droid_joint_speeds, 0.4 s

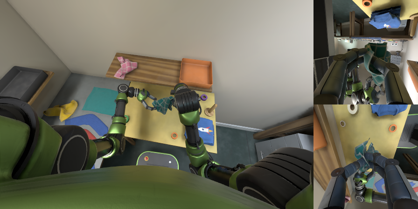R joints -33 -2 142 -22 -90 -160, 436 -56 376, 24 6 -97, -97 -5 -24, 0, tips 0 -7 142, 12 5 144, -12 6 144. L joints 8 7 82 79 -91 167, 438 63 242, -54 -80 -27, 82 -57 3, 0, tips 0 4 142, 12 -4 144, -12 -6 145. Torso joints 751. Base. Camera 96 9 957, 45 6 -89, 13 -99 0

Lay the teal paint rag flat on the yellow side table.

[0.02, -0.08, -0.03, 0.00, 0.09, 0.17, 1.00, 0.000, 0.000, 0.000, 0.000, 0.000, 0.000, 0.000, 0.000, 0.000, 0.04, -0.03, 0.52, -0.28, -0.12, 0.00, 1.00, 0.000, 0.000, 0.000, 0.000, 0.000, 0.000, 0.000, 0.000, 0.000, 0.000, 0.000, 0.000, 0.000]
